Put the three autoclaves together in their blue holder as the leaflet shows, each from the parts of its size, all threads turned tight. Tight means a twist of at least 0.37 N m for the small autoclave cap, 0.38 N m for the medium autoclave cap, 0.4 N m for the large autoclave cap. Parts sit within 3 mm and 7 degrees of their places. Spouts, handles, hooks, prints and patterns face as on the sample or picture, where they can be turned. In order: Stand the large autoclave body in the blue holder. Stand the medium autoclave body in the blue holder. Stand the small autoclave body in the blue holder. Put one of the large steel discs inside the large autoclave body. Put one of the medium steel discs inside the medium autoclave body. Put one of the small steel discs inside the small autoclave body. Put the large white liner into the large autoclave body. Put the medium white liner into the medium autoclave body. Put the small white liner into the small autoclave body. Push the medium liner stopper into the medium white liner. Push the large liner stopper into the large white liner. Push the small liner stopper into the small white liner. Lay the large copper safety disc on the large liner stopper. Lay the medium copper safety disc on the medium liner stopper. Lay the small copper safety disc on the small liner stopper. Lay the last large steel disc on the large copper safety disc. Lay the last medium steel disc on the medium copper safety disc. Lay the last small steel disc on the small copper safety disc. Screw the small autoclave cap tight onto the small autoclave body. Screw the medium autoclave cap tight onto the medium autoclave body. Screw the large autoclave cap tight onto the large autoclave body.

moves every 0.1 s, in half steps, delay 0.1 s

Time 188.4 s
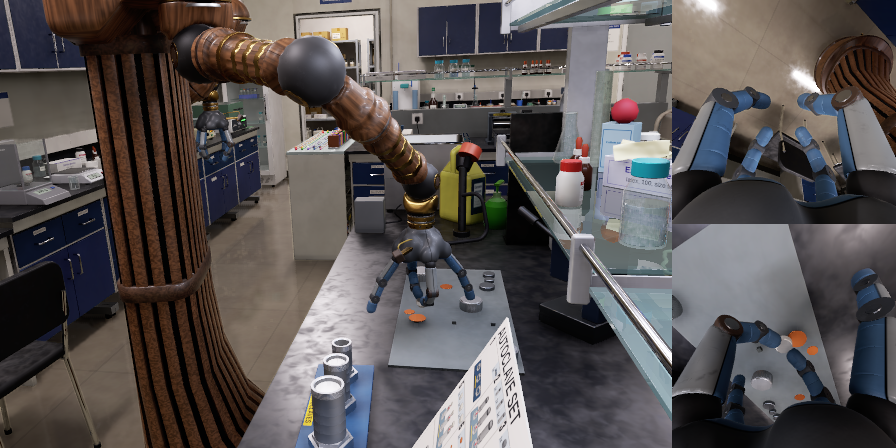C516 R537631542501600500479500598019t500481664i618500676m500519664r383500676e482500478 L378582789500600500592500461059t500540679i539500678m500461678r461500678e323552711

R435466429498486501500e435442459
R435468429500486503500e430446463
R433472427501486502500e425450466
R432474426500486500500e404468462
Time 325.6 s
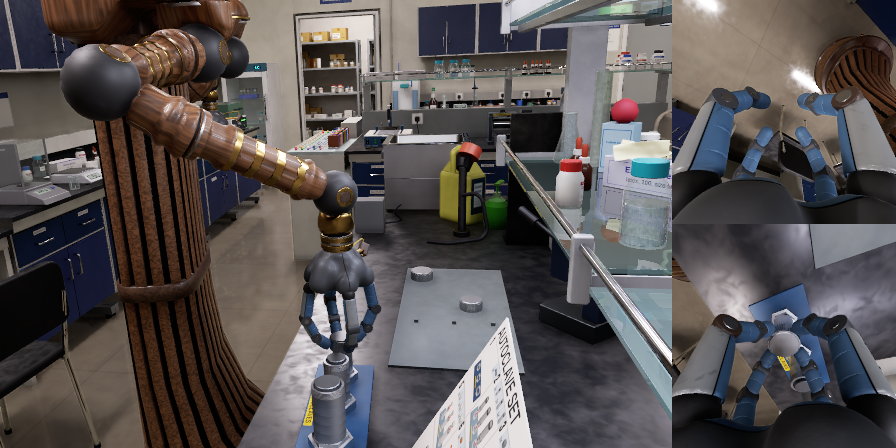C516 R494627494500600499529499404044t500468678i532498679m503532679r468502679e411503461 L377582789500600500592500461059t500540679i539500678m500461678r461500678e323551711

R500496500t500490500i510502500m498511500r489498500
R501488502t500489501i512502500
R502478503t500494500i508500500m499507500r493500500
R504468505t500499500i502500500
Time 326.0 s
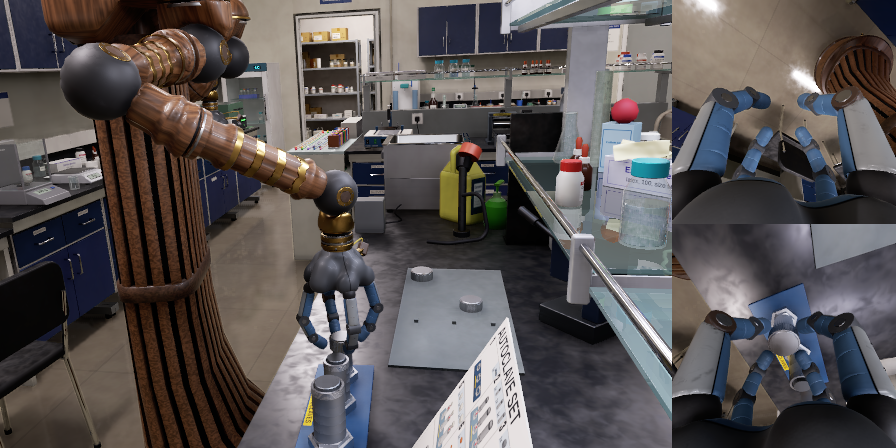C516 R494624494500600499530499405065t500457678i543500678m501542679r458500679e411502461 L377581789500600500592500461059t500540679i539500678m500461678r461500678e323551711

R507464510500496500500
R515468516500488500500
R525478524501478502500e539478496
R534488532501470502500
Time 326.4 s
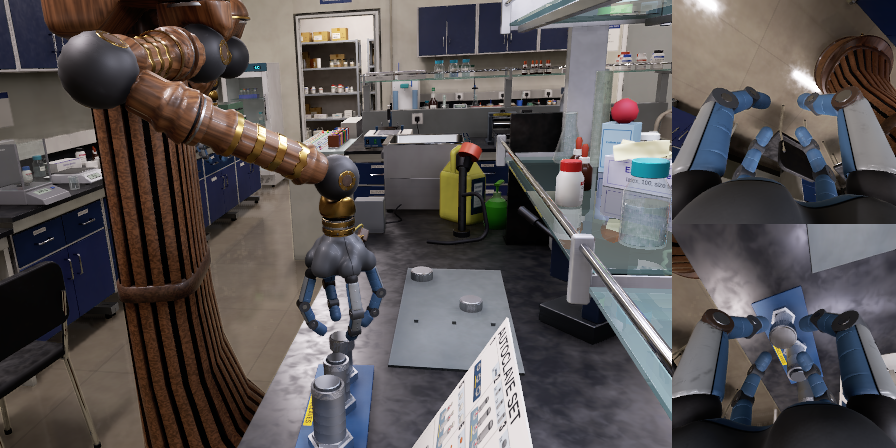C516 R496618496500600499536499407065t500458678i542500678m500542679r458500679e415497460 L377581789500600500592500461059t500540679i539500678m500461678r461500678e323551711

R541494539500466500500
R546498545500466500500
R546502545500466500500
R541504542500464500500
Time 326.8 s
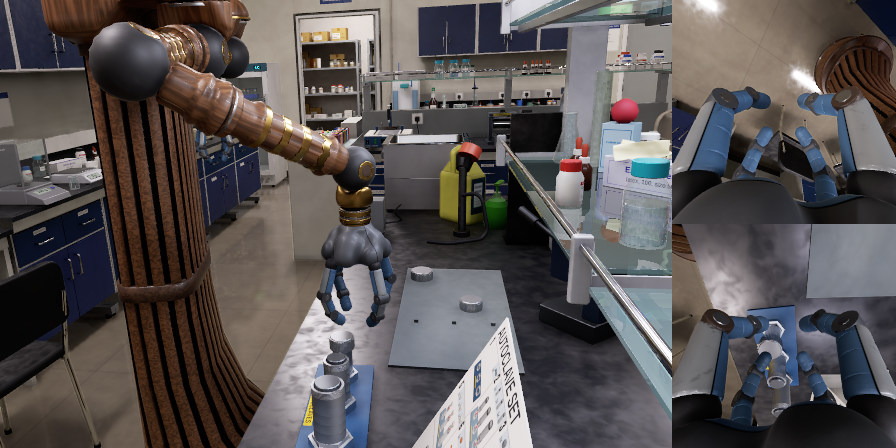C516 R505617505500600500559500419065t500458678i542500678m500542679r458500679e428497460 L378581789500600500592500461059t500540679i539500678m500461678r461500678e323551711

R540506540500464500500e564498505
R542508543500466500500
R546512545500466500500
R549514549500466500500
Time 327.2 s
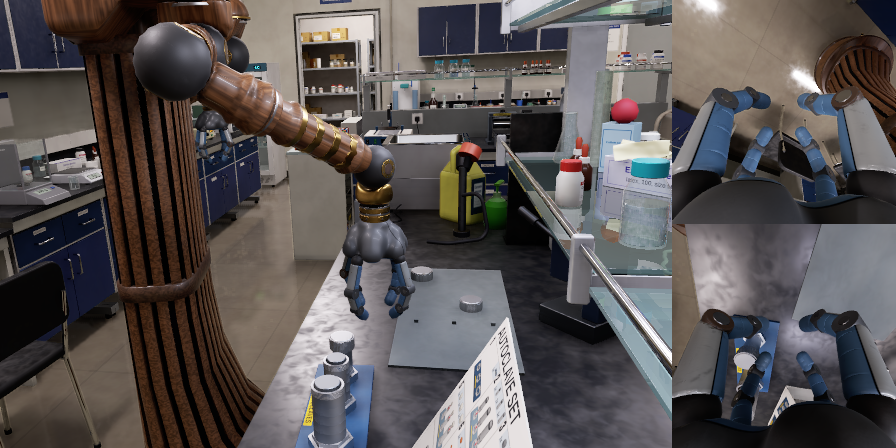C516 R515619514499600499579500438065t500458678i542500678m500542679r458500679e444498462 L378581789500600500592500461059t500540679i539500678m500461678r461500678e323551711

R550512547500466500500
R550510547500466500500e573508521
R549512549502466499500e572504523
R547512550502466499500e566512525
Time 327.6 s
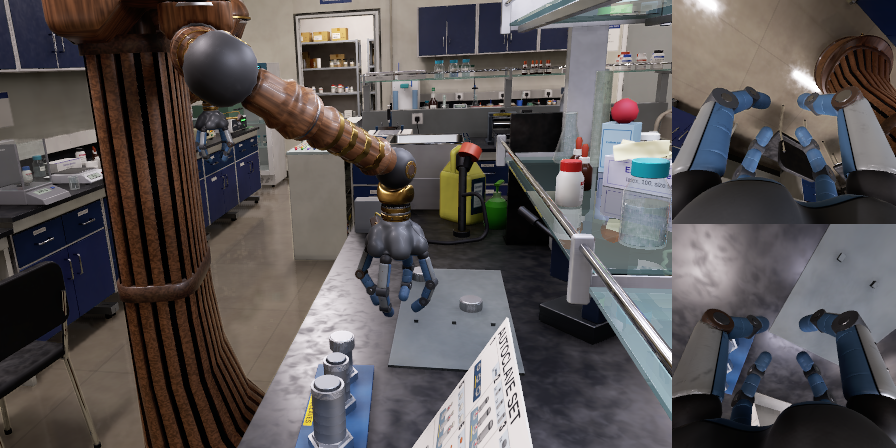C516 R526622525499600499592501461065t500458678i542500678m500542679r458500679e460501467 L378581789500600500592500461059t500540679i539500678m500461678r461500678e323551711

R547512550500464500500e565512527
R549512549499464498500e564512529
R549512546499466498500e564510532
R547512547500466500500e563508535
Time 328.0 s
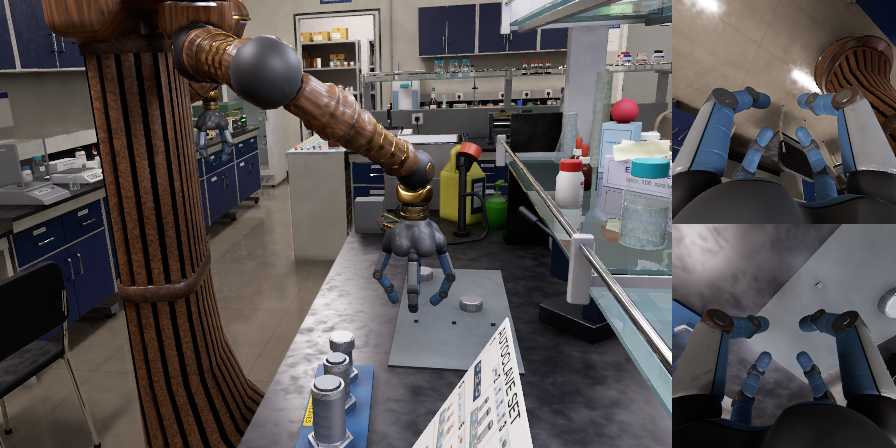C516 R538626536499600499600501491065t500458678i542500678m500542679r458500679e475503474 L378582789500600500592500461059t500540679i539500678m500461678r461500678e323551711

R549512549502466499500e559510536
R549512549502466499500
R547512547500466500500
R547510547499466498500
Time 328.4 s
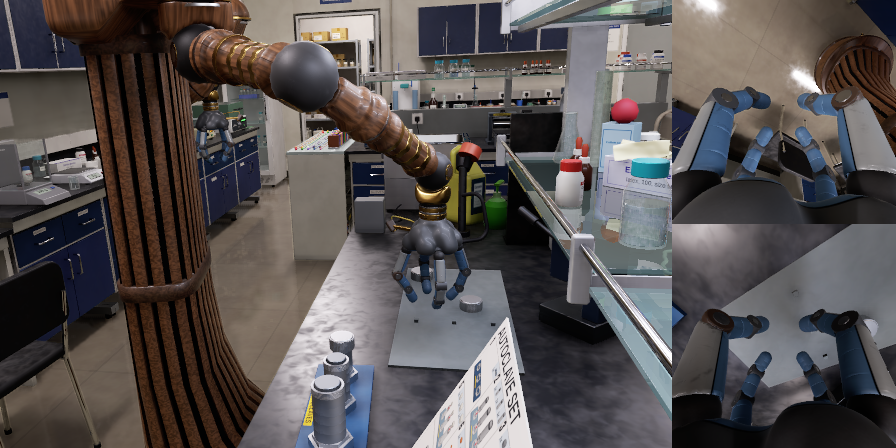C516 R548629546499600500599501515065t500458678i542500678m500542679r458500679e488506483 L378582789500600500592500461059t500540679i539500678m500461678r461500678e323551711

R549510549500466497500
R546512548502466499500e552508546
R546512548500466500500
R547510547499464498500
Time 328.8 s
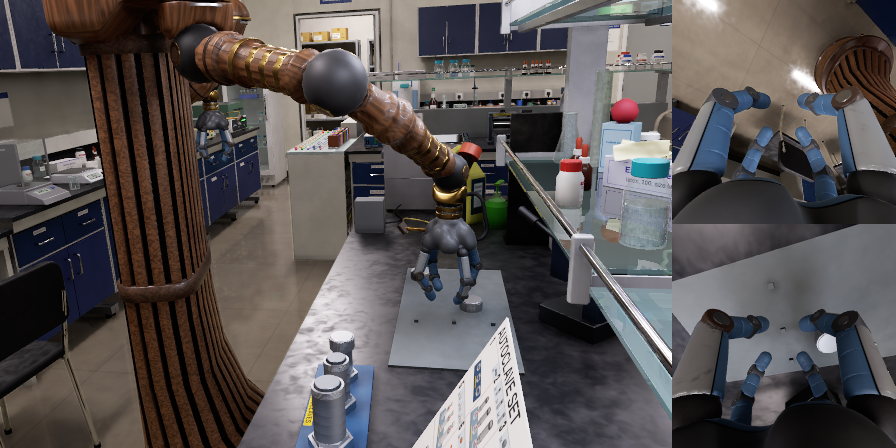C516 R559631556499600500592501540065t500458678i542500678m500542679r458500679e500508493 L378581789500600500592500461059t500540679i539500678m500461678r461500678e323551711

R543510545500464497500
R540510540502466499500
R536510535500466500500
R531508532499466498500e529508538
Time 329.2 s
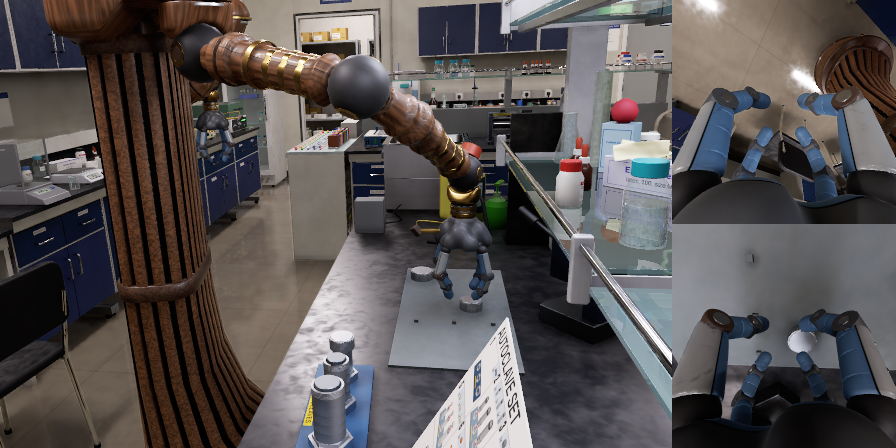C516 R569634566499600500577501564065t500458678i542500678m500542679r458500679e508512503 L378582790500600500592500461059t500540679i539500678m500461678r461500678e323551711

R524508525500470497500e523504530
R517510520502478499500e518504524
R510510510500488500500e510508517
R505506504
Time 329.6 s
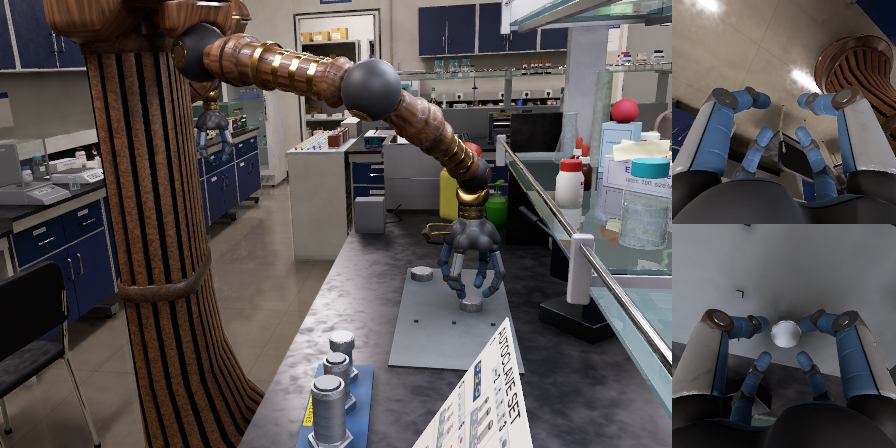C516 R575637571499600499562501578065t500458678i542500678m500542679r458500679e512513509 L378582790500600500592500461059t500540679i539500678m500461678r461500678e323551711

R502504499
R497502500
hold
hold
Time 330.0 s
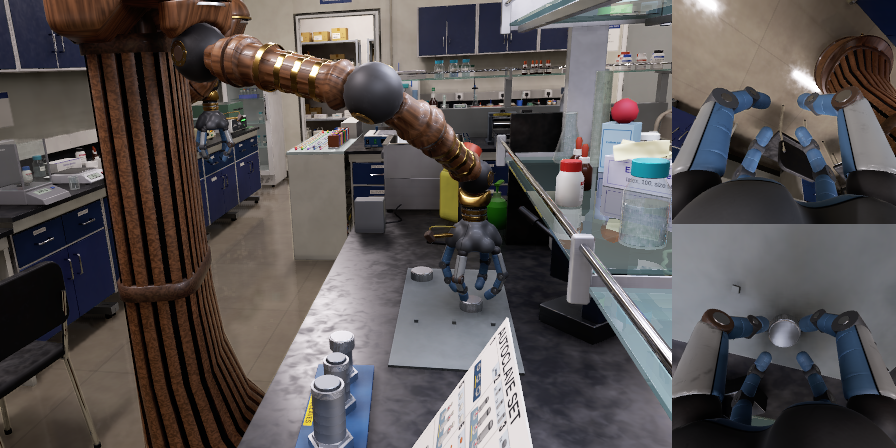C516 R575638571499600499562501578065t500458678i542500678m500542679r458500679e513514509 L378582790500600500592500461059t500540679i539500678m500461678r461500678e323551711

hold
hold
R496498498
hold
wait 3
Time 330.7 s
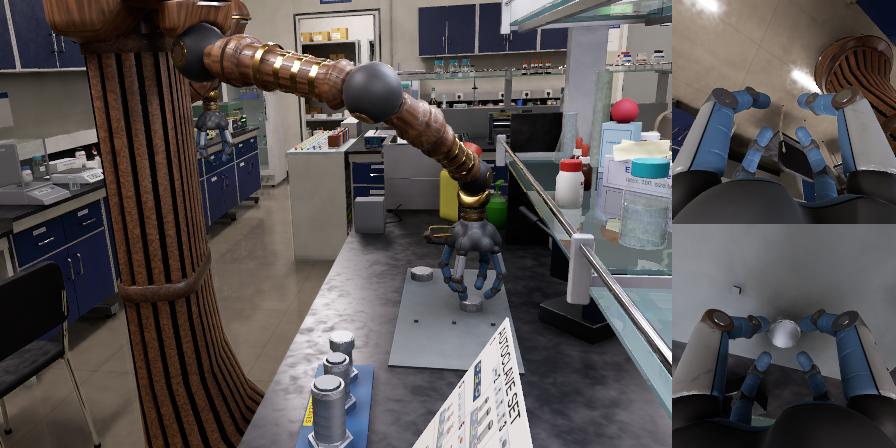C516 R575638571499600499562501578065t500458678i542500678m500542679r458500679e512514509 L378582790500600500592500461059t500540679i539500678m500461678r461500678e323551711

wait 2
R497508500502498499500
R497518500
R497526500
R498528501
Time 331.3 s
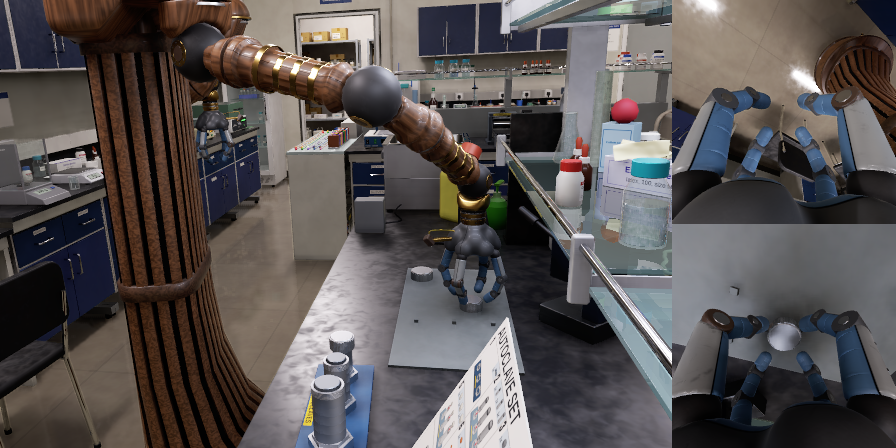C516 R575641571500600500561500579065t500458678i542500678m500542679r458500679e512516509 L378582790500600500592500461059t500540679i539500678m500461678r461500678e323551711

R498522501
R497512500
R499504498
hold
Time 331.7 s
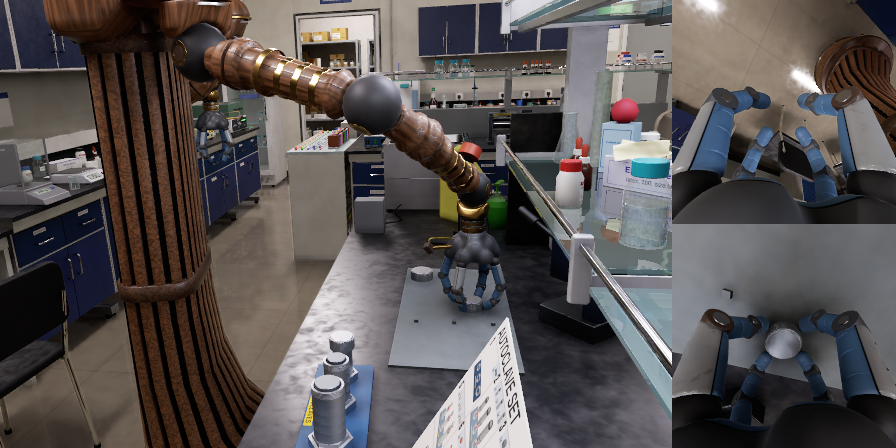C516 R575645572500600500561500579065t500458678i542500678m500542679r458500679e512519510 L378582790500600500592500461059t500540679i539500678m500461678r461500678e323551711

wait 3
Rt500504500i496500500m500496500r504500500
hold
R497498500500498500500t500504500i496500500m500496500r504500500
Rt500504500i496500500m500496500r504500500
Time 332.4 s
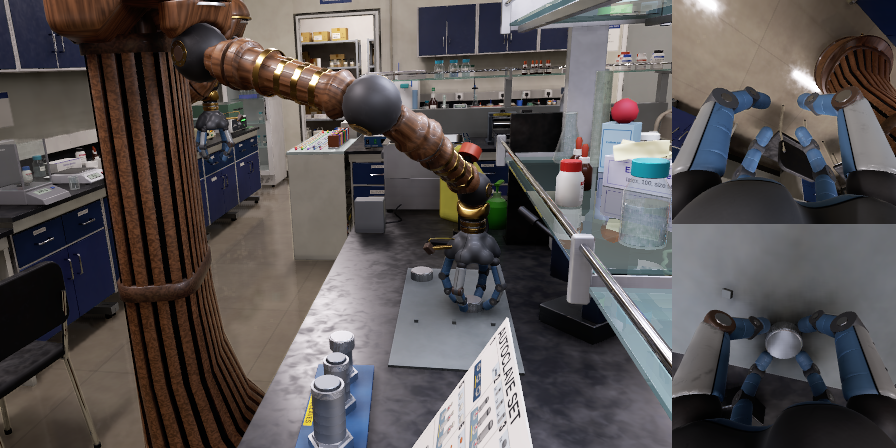C516 R575645572500600500561500579058t500461678i539500678m500539679r461500679e512519510 L378582790500600500592500461059t500540679i539500678m500461678r461500678e323551711

R497498500500498500500i496500500m500496500r504500500
Rt500504500i496500500m500496500r504500500
R499500498500498500500t500499500i496500500m500495500r500499500
Rt500504499i494500498m500493498r507500498
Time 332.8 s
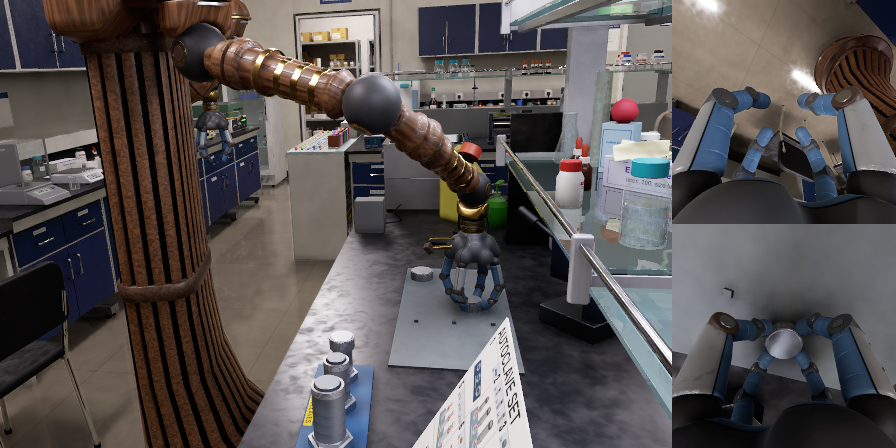C516 R575645572500600500560500580052t500465679i535500679m500536679r464500679e512519510 L378582790500600500592500461059t500540679i539500678m500461678r461500678e323551711

R497496500500498500500t500515493i478500489m500478489r523500489
R497492500t500526486i465500479m500465479r537501479
R495482494499494498500t500528484i461500476m500461475r541501475e498482491
R486474485500486497500e496472481
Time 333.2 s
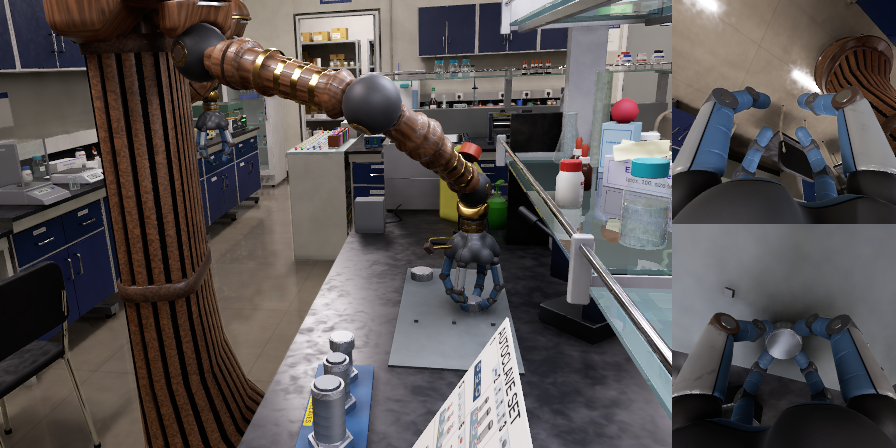C516 R575644571500600500559500581047t500466678i533500677m500534678r466500678e512517509 L378582790500600500592500461059t500540679i539500678m500461678r461500678e323551711

R469470465500478500500m500461476
R451468444501474502500r539500476
R440468430501472502500
R435472423500470500500e448458434
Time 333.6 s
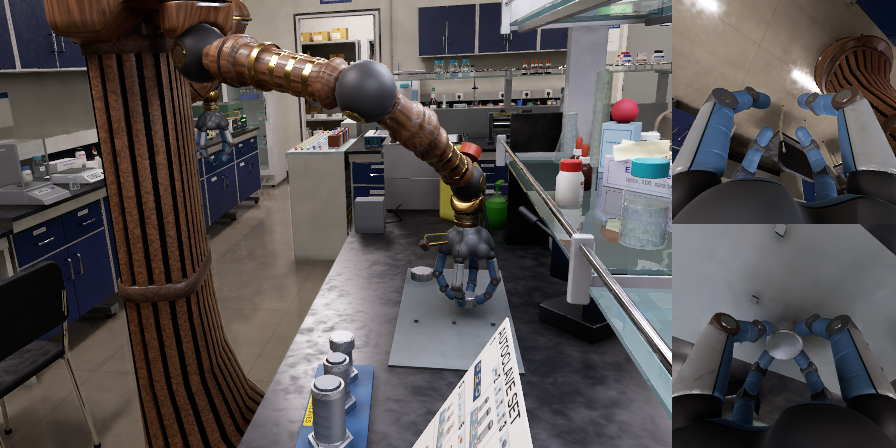C516 R567638562500600500544500590047t500467677i533500677m500533678r466500678e504510497 L378582790500600500592500461059t500540679i539500678m500461678r461500678e323551711

R434474422500470500500e445452436
R434472422501472502500e439458438
R434472422501472502500e438460444
R434472422498470501500e436456448
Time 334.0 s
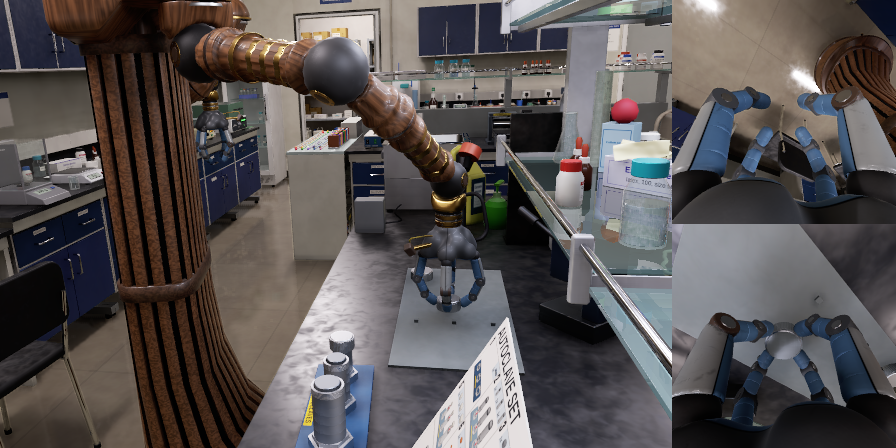C516 R553632545501600500522499598047t500467677i533500677m500533678r466500678e490500483 L378581789500600500592500461059t500540679i539500678m500461678r461500678e323551711

R433472423498470501500e434456452
R435472423501472502500e434450455
R434472422501472502500e430450460
R433470423498472501500e416470458
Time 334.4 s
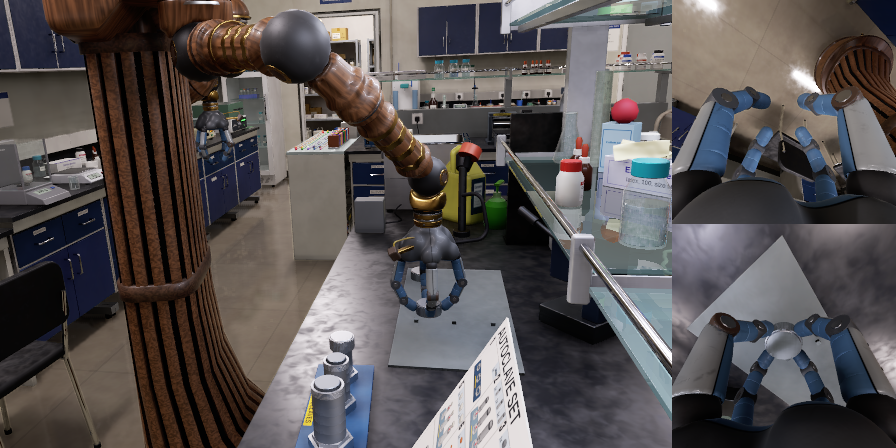C516 R537626525501600501496499600047t500467677i533500677m500533678r466500678e475489473 L378582789500600500592500461059t500540679i539500678m500461678r461500678e323551711

R433472423498472501500e402482456
R434472422500472500500e409470465
R433472423500470500500i463498478r540501476e419456475
R434474425498470501500
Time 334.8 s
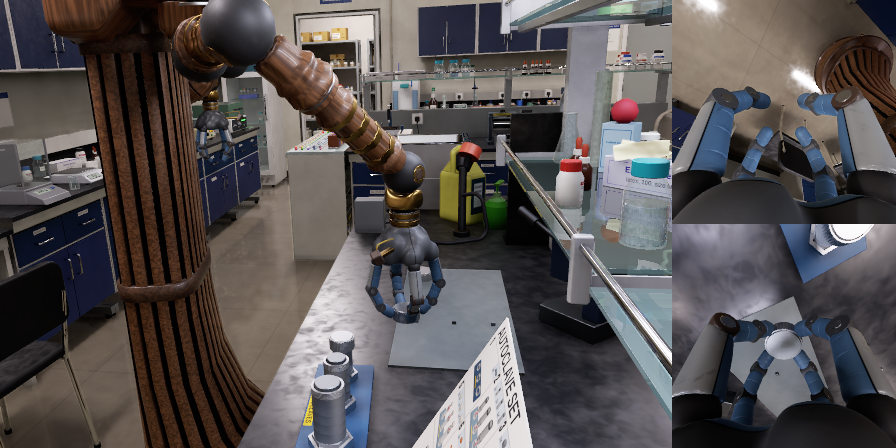C516 R524621509501600500477500597047t500467677i533500677m500533678r466500678e454482465 L378581789500600500592500461059t500540679i539500678m500461678r461500678e323551711

R434474425498472501500
R435474423500472500500
R435476423500470500500
R434480422498470501500
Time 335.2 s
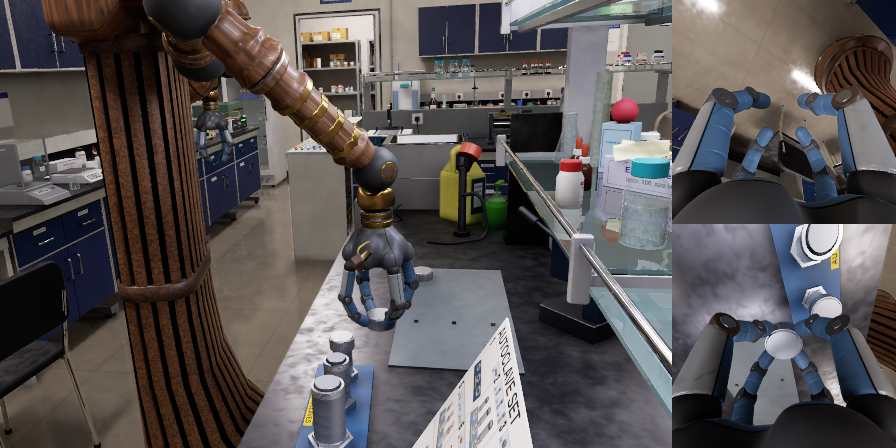C516 R509616492501600500455500589047t500467677i533500677m500533678r466500678e437473462 L378581789500600500592500461059t500540679i539500678m500461678r461500678e323551711

R437482425500472503500e436464501
R441482431498474501500e444468505
R454486445500478500500e454474505
R463492457500484500500
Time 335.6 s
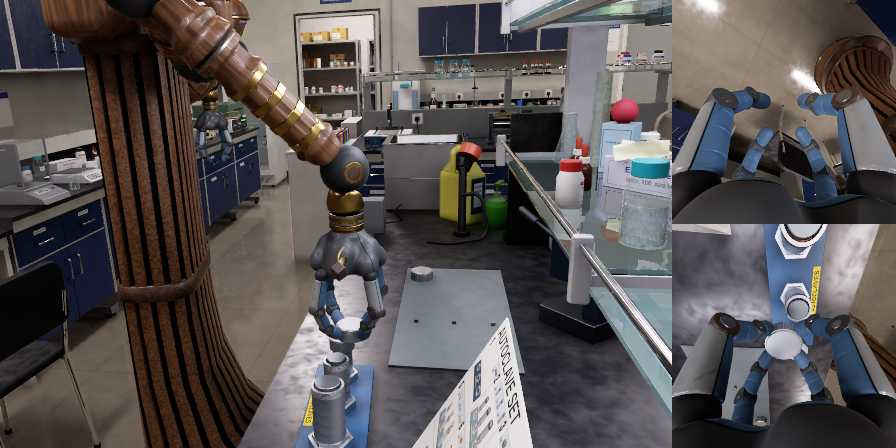C516 R494612474500600500436500577047t500467677i533500677m500533678r466500678e423466463 L378581789500600500592500461059t500540679i539500678m500461678r461500678e323551711

R478500474498492501500
R488504487
R498502497
hold
